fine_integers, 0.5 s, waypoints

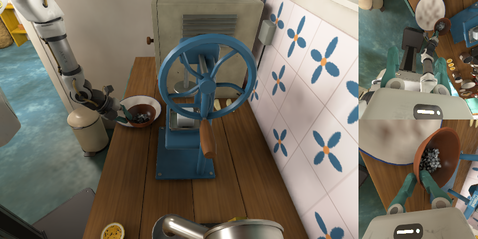R 440 -136 80, 54 -26 -80, 72 -36 60, 7. L 484 14 495, 0 0 -100, 0 -100 0, 72. Camera 199 -675 605, 50 52 -69, 72 -70 0
44001,-13622,8004,21756,13523,4583,660,48426,1413,49498,-31413,-7,33,7200

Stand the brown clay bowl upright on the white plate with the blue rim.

47054,-5997,6883,19817,16672,5706,0,48405,1414,49493,-31399,-16,40,7200
